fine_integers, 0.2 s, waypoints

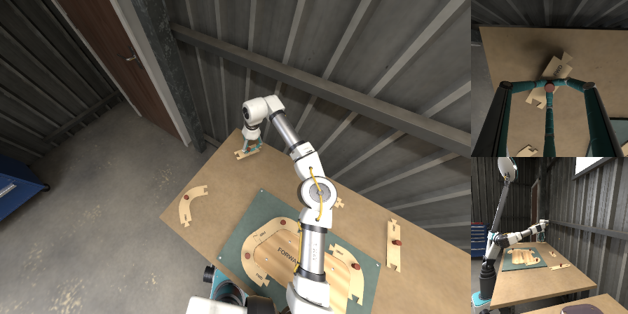R 750 16 897, 0 0 -100, -80 -60 0, 11, tips 0 -13 198, 11 6 198, -9 5 198. Base. Camera 303 8 1633, 47 8 -88, 17 -99 0
74952,1599,89717,-28042,14102,39,1091,0,-1267,19773,1066,591,19792,-928,533,19813,0,0,0

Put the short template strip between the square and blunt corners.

72789,-411,93305,-28968,12264,-20,0,0,-303,19431,-234,-114,19245,377,-257,19257,-3,8,0
